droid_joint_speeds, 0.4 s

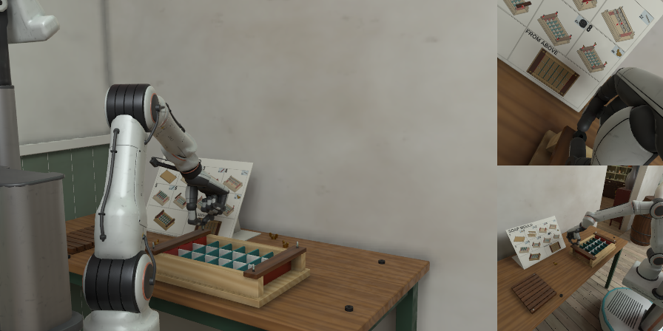R joints -26 15 99 -37 44 33, 649 250 100, -5 0 -100, 100 -3 -5, 4, tips 25 48 155, 26 82 156, 9 64 89, -14 61 80, -31 59 73. Torso joints 400. Base. Camera -652 -774 558, 83 54 -16, 54 -84 -2

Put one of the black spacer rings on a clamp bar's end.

[0.00, 0.02, 0.03, -0.02, -0.06, 0.06, 1.00, 0.000, 0.000, 0.000, 0.000, 0.000, 0.000, 0.000, 0.000, 0.000, 0.000, 0.000, 0.000, 0.000, 0.000, 0.000, 0.000, 0.000, 0.000, 0.000]
